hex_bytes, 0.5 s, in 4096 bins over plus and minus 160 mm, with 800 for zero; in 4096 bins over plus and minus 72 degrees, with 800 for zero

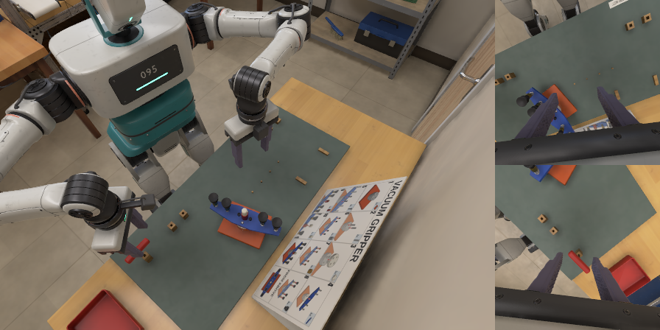R -278 684 200, 0 100 0, 3 0 -100, 60. L 2 660 433, 0 100 0, 80 0 60, 80. Base. Camera 863, -1 86 52, 100 2 0

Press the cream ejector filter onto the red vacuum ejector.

done
